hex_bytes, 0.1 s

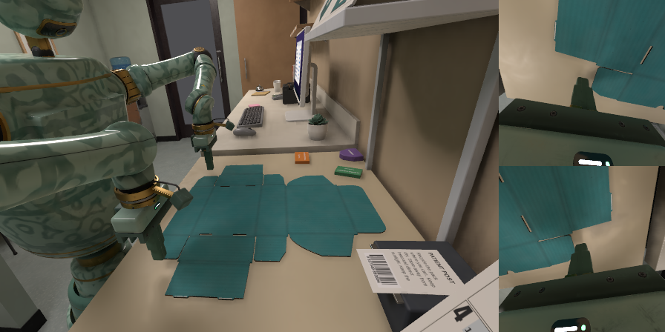R -202 326 351, 0 100 1, -11 0 -99, 0. L -165 334 757, 0 100 0, -11 0 -99, 0. Base. Camera 364, -4 42 91, 100 9 0

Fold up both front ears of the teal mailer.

7F18008427F680A800FFF80C812836800800800FFF800800800
